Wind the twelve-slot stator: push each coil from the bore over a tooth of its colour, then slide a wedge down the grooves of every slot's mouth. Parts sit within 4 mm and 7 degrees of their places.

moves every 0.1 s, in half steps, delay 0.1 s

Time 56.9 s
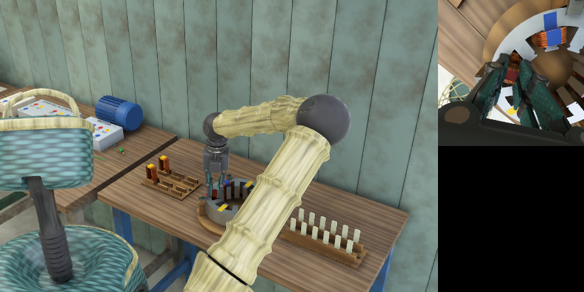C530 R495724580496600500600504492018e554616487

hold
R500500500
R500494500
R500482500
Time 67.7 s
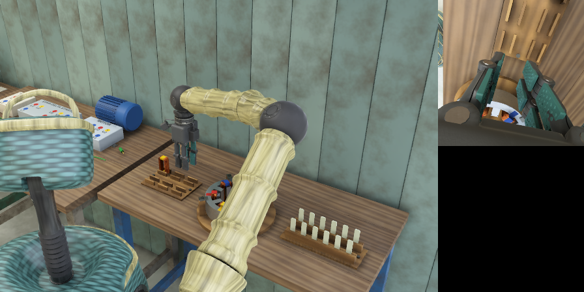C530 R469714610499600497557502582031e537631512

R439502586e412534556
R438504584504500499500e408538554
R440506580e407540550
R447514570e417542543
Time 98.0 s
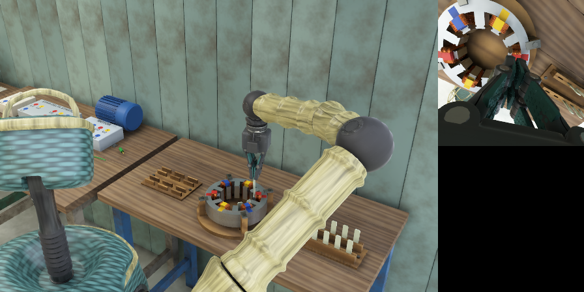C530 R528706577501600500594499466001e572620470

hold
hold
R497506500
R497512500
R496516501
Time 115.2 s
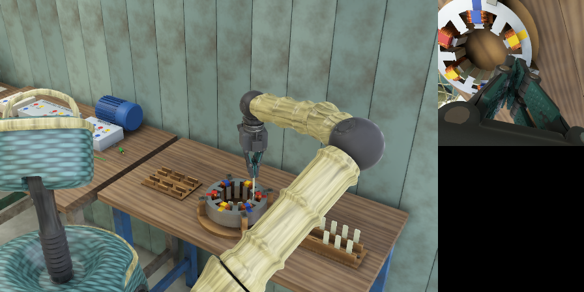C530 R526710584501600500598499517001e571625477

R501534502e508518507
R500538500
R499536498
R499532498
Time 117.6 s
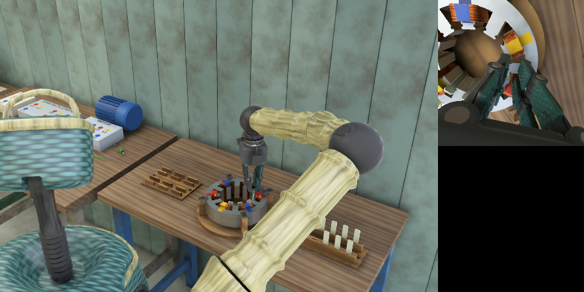C530 R526721585501600500598499520016e571629479

R553468460500470500500e542508446
R569478448500468500500e549514433
R575492443500468500500e553524428
R578498441498468501500e553530425
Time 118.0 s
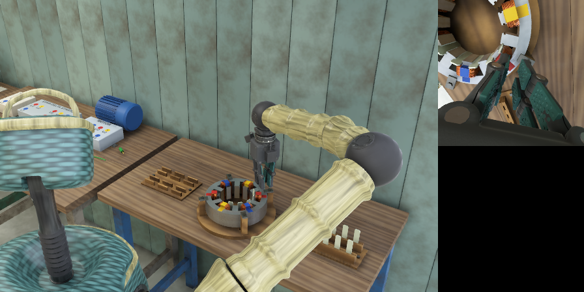C530 R537715576501600500592499539016e580630468

R578500441497470500500e550532427
R578500441499470498500e546532425
R577500439499468498500e543536425
R577500439500468500500e541540424
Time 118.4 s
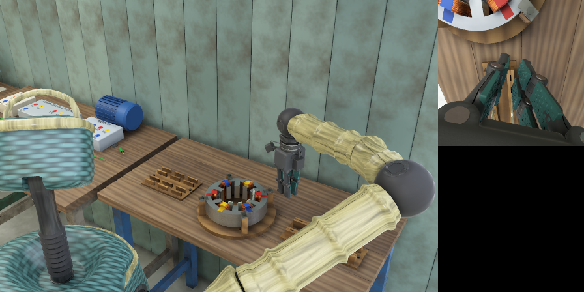C530 R554715563500600500580500560016e591638451

R573508445500470500500e535540431
R567520449499470498500e530542440
R551530462499474498500e522538459
R526540481499484498500e513528480
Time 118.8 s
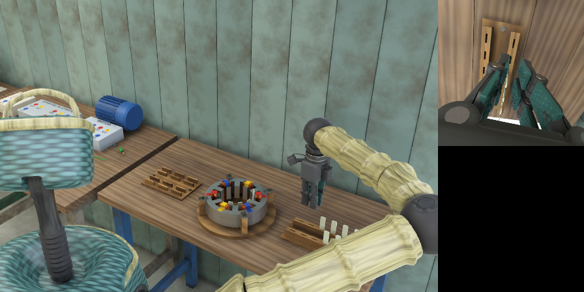C530 R570717551500600500563500577016e600647435

R508538494499492498500e506518498
R502526499
R499512498
R497504500
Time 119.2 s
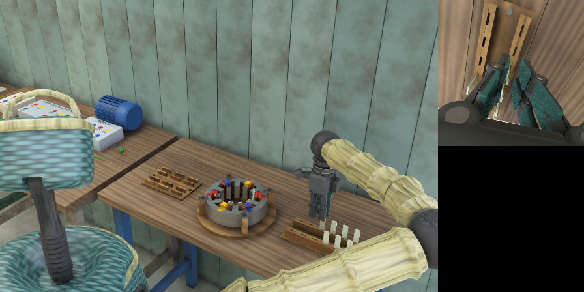C530 R574725548501600500557500582016e602652432

hold
hold
hold
R499498498500500500484
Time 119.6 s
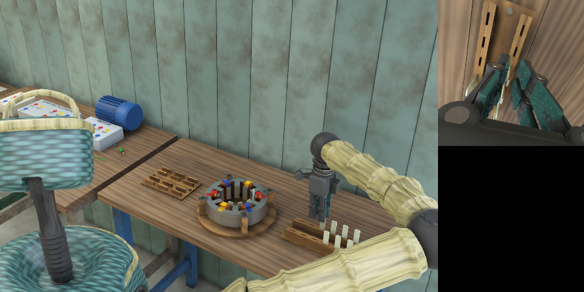C530 R574725548501600500557500582016e602652432

hold
hold
R498500501
hold
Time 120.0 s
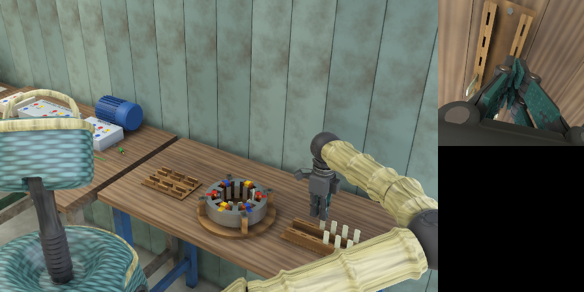C530 R574725548501600500557500582001e602652432

hold
R499492498
R499482498
R497460500
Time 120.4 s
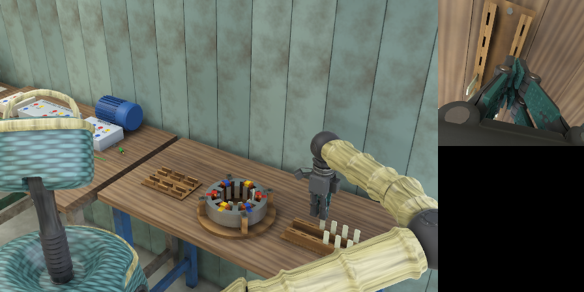C530 R574724548501600500557500582001e602652432

R494434502
R478422507500502500500
R452424513500506500500e483462520
R430440523499508498500e478460537
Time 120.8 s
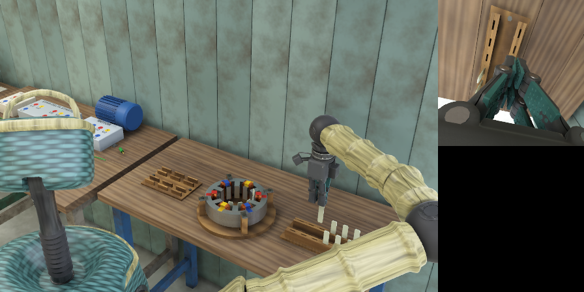C530 R571710549501600500558500581001e600647432

R413460528497508500500
R404474529498508501500
R403484528501510502500
R402492529501510502500e467466552
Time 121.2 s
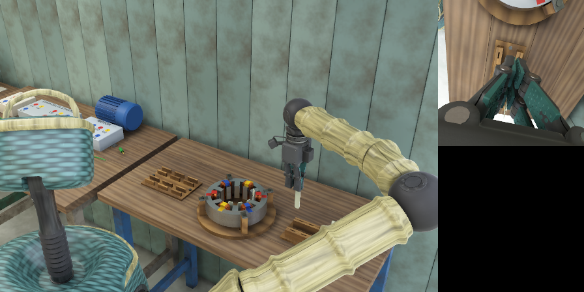C530 R552702555501600499563500577001e593636442

R402498529501510502500e465470559
R403500531500510500500e462468559
R402500529500510500500e456468561
R402500529501510502500e452470559
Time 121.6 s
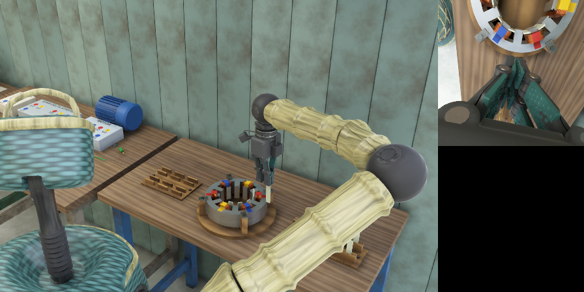C530 R531701562501600499569500572001e585628455

R402500529501510502500e449470558
R406500528501510502500e451474557
R410500527501508502500e449476556
R424506522500506500500e456484548
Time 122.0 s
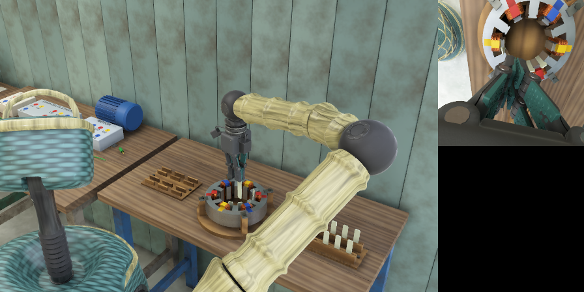C530 R507702569501600499575500566001e571620471

R445516517500504500500
R466522511
R488520504501502502500
R497514500
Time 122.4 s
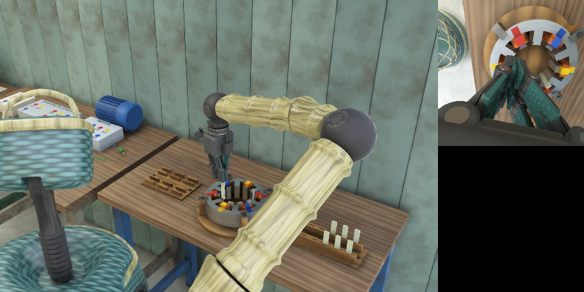C530 R499705572501600499576500565001e566619477

hold
hold
hold
R499504498
R498510497
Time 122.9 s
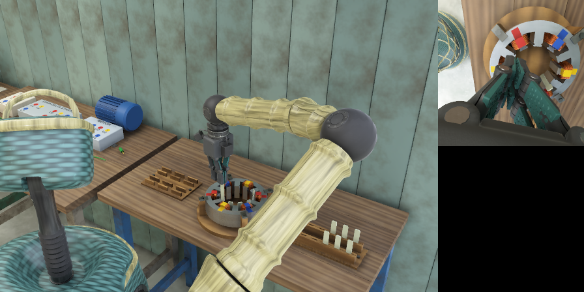C530 R499706572501600499577500564001e566620478

R499514498
R501516502
R501522502
R500530500e506514508
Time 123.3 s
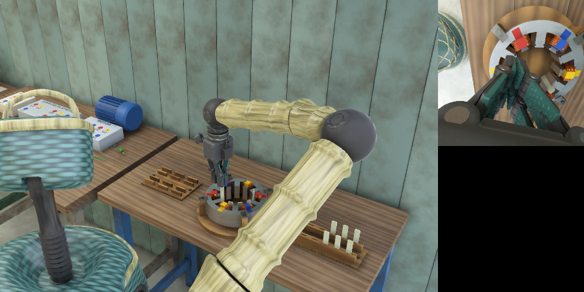C530 R499709571501600499577500564001e566620478

R500536500
R500538500
R500536500
R500532500
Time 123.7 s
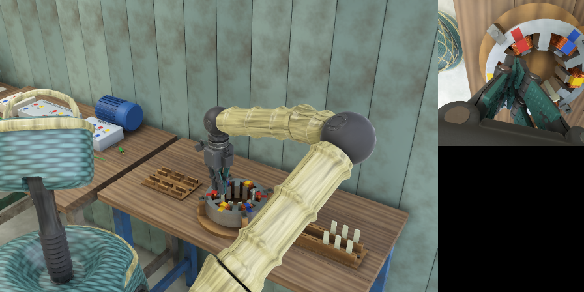C530 R499718572501600499577500564001e567623481

R500524500
R499516498
R499506498
hold
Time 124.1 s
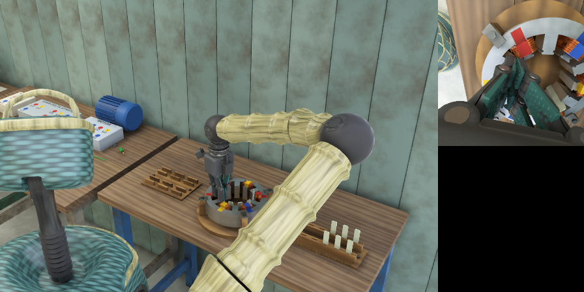C530 R499723571501600499576500564001e567624482

hold
R500500500500500500510
Re506508501
hold
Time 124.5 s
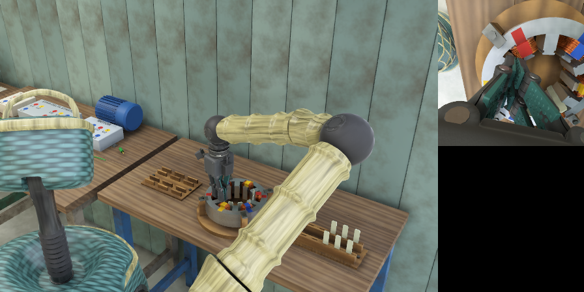C530 R499723571501600499576500564006e567625482

hold
R500494500
R500482500
R512470493500498500500
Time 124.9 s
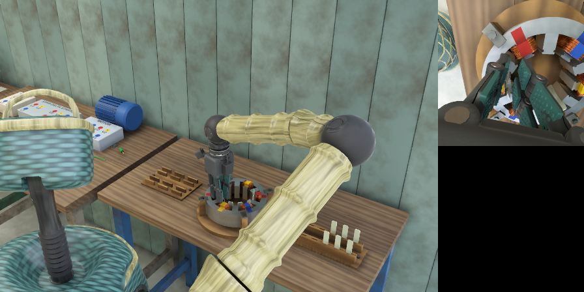C530 R499722571501600499577500564016e567625482

R534462482500496500500
R557466469500494500500e542502446
R576480458500494500500e555516433
R587492452500492500500e559524425
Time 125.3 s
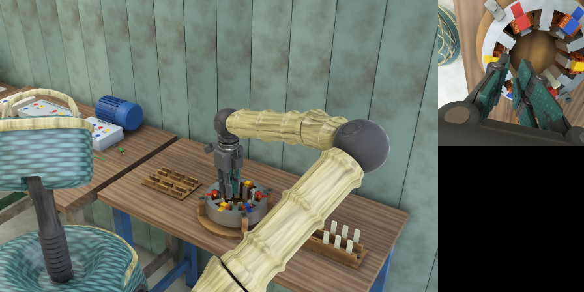C530 R508715566501600500574500567016e572624474

R590498453500490500500e558528424
R588498454500490500500e553530425
R590498453499490498500e551532424
R590500453499490498500e548536424
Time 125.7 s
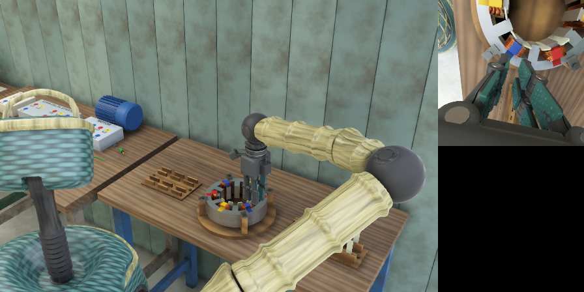C530 R528714556500600500569500572016e585630457

R588500454499490498500e543538425
R590500453499490498500e542544423
R590498453499490498500e538546424
R590500453499492498500e533546425
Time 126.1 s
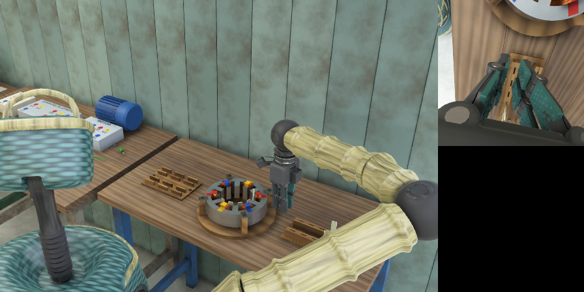C530 R548714545500600500563500577016e596639439

R590500453499492498500e532554426
R584506455499492498500
R577518459499494498500
R560530470499496498500
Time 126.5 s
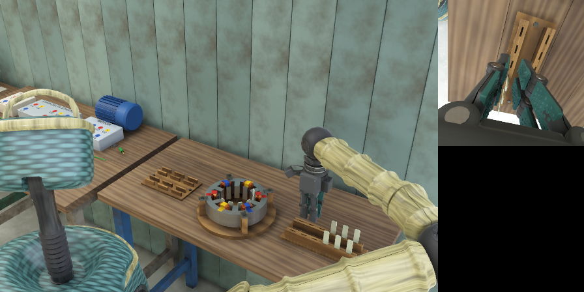C530 R567716535500600500559500581016e603652422

R535542484
R512540493
R502528499
R498514501
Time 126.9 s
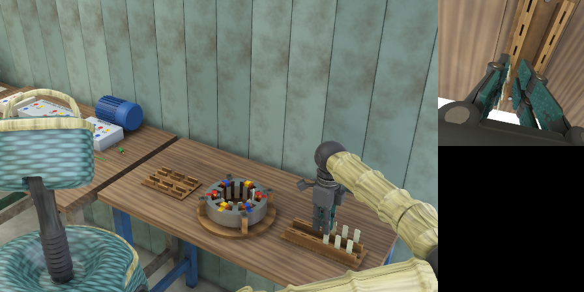C530 R574724531501600500558500582016e605659416

hold
hold
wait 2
R499498498500498500484
hold
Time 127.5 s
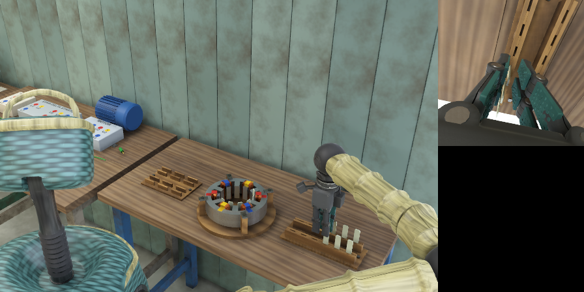C530 R574725531501600500558500582016e605659416

hold
R498500501
R498498501
R500488500
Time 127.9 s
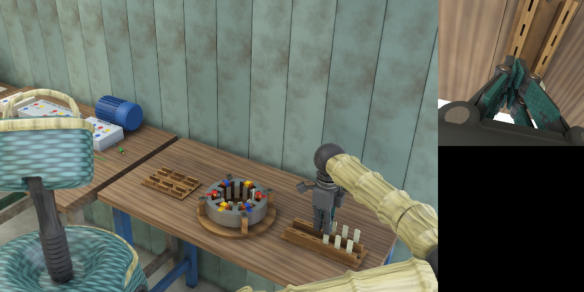C530 R574725531501600499557500582001e605659416

R500472500
R496446501500502500500e497490500
R489426506500504500500
R469422518500510500500
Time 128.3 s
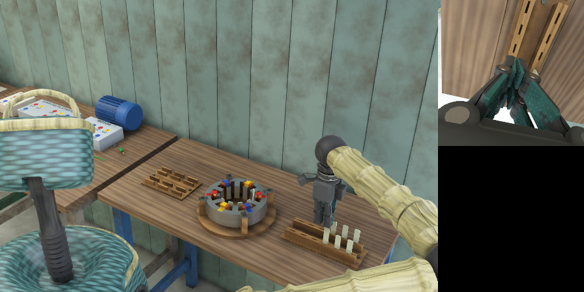C530 R573717531500600500558500582001e605658416

R444430532500514500500
R425450544499518498500
R417466550500522500500e467436570
R415482554500524500500e467444570
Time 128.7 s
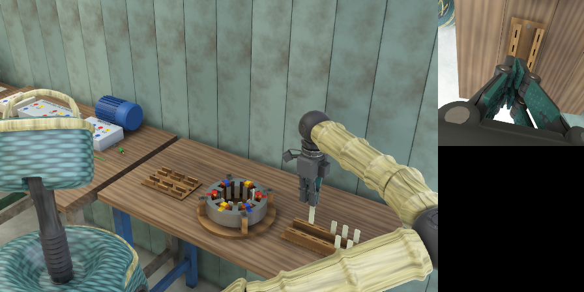C530 R561703539501600499567500574001e600645424

R415492554501524502500e461446572
R412496553501526502500e459448571
R411496552501528502500e455452574
R412500553501528502500e452456576
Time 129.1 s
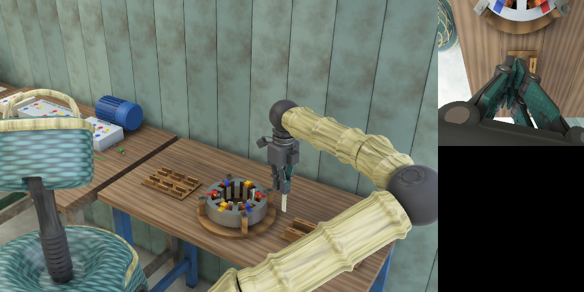C530 R542701551501600499580500560001e591632441

R414502555501528502500e448460574
R412502553500528500500e445462574
R412500553502528499500e443466573
R412500553503526500500e440470570
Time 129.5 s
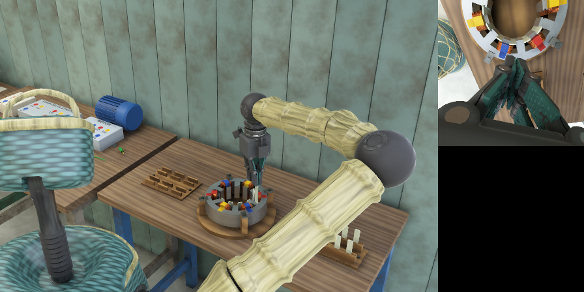C530 R523701563501600498591500541001e580622458

R414500552501524502500e438472567
R419500549501522502500e439478566
R425502547501520502500e443484558
R441512535501516502500e456492548
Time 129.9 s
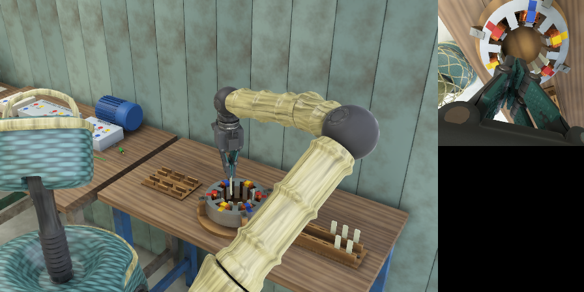C530 R505701575501600498597499524001e566616474

R461522524502510499500e471500534
R481522512
R495520504501502502500
hold
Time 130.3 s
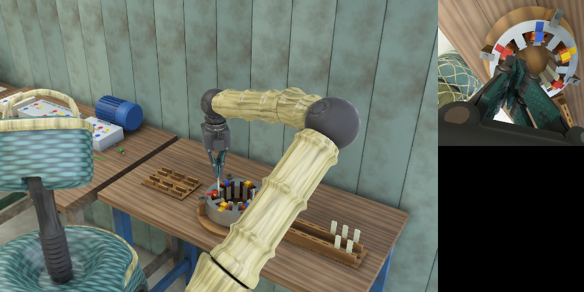C530 R497706579501600499598499518001e558615482

hold
hold
hold
R496506498
R495512496
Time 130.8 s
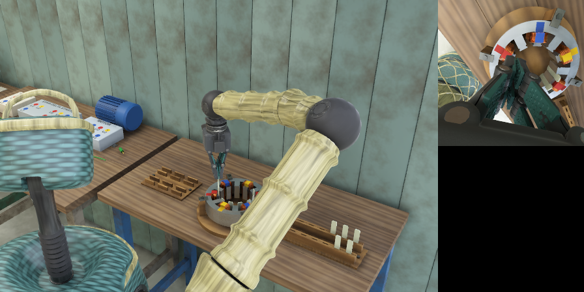C530 R497706579501600499598500517001e559616482

R498514497
R502516499
R503522500
R500534500
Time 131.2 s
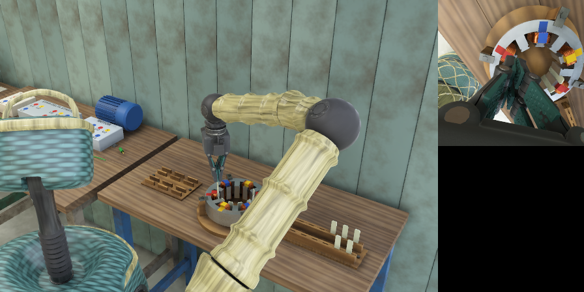C530 R497709579501600499598500518001e558616483

R500550500
R503562500e506524515
R504562502e509526516
R503558500e508522514
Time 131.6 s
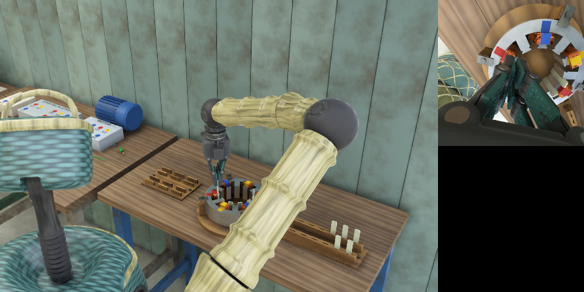C530 R497714579501600499598499518002e558618485

R502544499
R502532499
R503524500
hold
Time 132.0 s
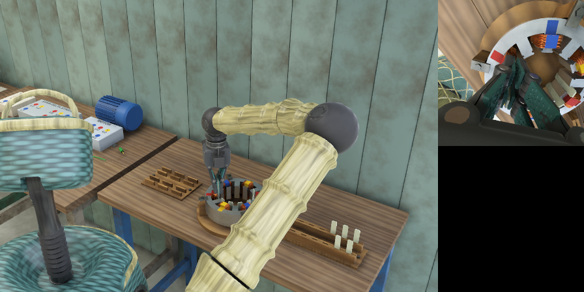C530 R497720579501600499598500517002e559620487

hold
R502518499500500500510
hold
hold
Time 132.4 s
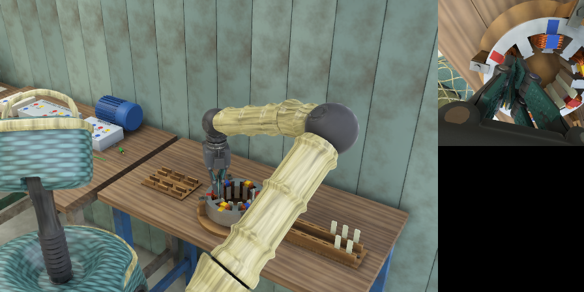C530 R497723579500600498598500517016e559621487

hold
hold
R498500501500500500492
hold
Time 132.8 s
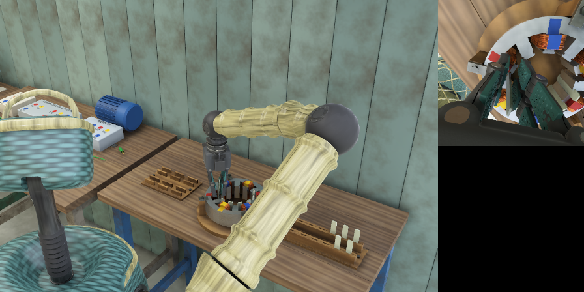C530 R497723579500600499598500517016e560621487

hold
hold
hold
hold
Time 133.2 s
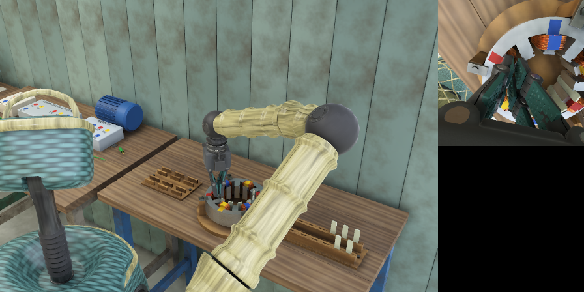C530 R497723579500600499598500517006e559621487

hold
hold
R500500500500500500510
hold
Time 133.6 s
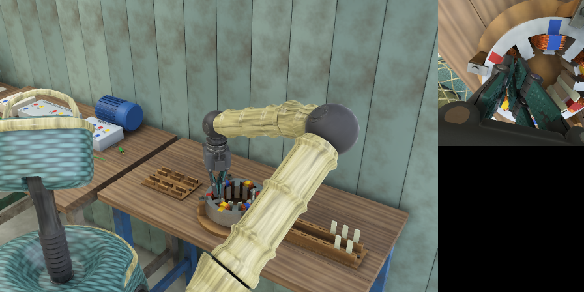C530 R497723579500600499598500517006e559621487

hold
hold
R499494498
R499480498
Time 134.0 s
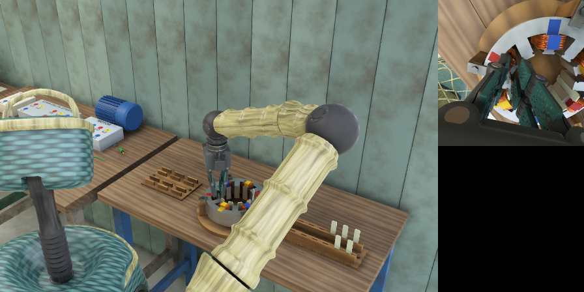C530 R497723579500600499598500517016e559621487

R515468494500494500500
R542462483500488500500
R568468471500484500500e549506446
R585482463500480500500e563520437
